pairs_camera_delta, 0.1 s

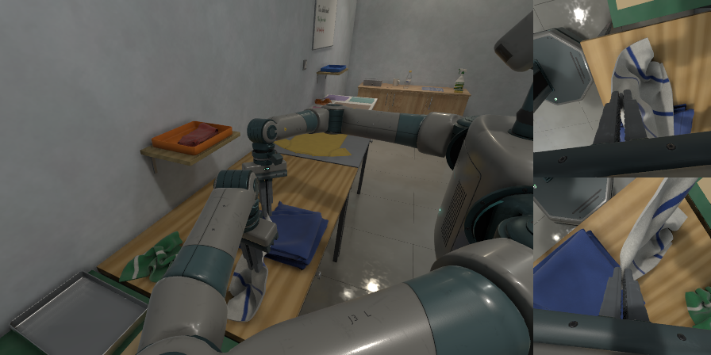R 1 110 872, 5 94 33, -95 14 -28, 4. L -28 217 678, 11 76 64, -87 -24 43, 7. Base. Camera 1479, -1 -88 -48

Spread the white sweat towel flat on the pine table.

R: position x=+7 y=-27 z=-11 rotation rx=-0.5 ry=+8.2 rz=+5.7 grip=-3 | L: position x=-6 y=-27 z=-12 rotation rx=+0.1 ry=-2.1 rz=+0.7 grip=-1 | base forward=+0 left=+0 turn_left=+0.0
